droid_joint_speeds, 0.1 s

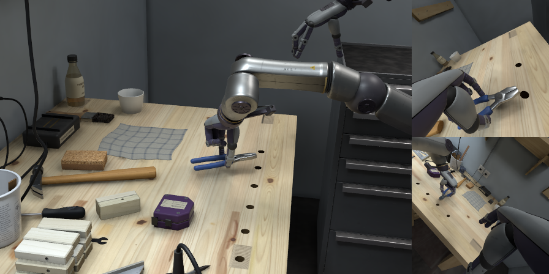R joints -47 18 94 -37 53 41, 464 0 1150, 0 0 -100, 95 31 0, 106, tips 16 -12 136, 28 115 137, 6 116 138, -18 116 134. L joints 10 52 33 15 75 -66, 656 340 942, 0 -2 -100, -63 77 -2, 17, tips 15 -21 136, 25 -79 138, 6 -31 80, -11 -28 70. Camera 372 1565 1563, 24 -88 -41, -96 -27 2

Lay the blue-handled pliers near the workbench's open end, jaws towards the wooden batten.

[0.03, -0.01, 0.00, 0.01, -0.01, -0.03, 0.00, 0.000, 0.000, 0.000, 0.000, 0.000, 0.000, 0.000, 0.000, 0.000, 0.000, 0.000, 0.000, 0.00, 0.00, -0.01, 0.00, 0.00, 0.00, 0.98, 0.000, 0.000, 0.000, 0.000, 0.000, 0.000, 0.000, 0.000, 0.000, 0.000, 0.000, 0.000]
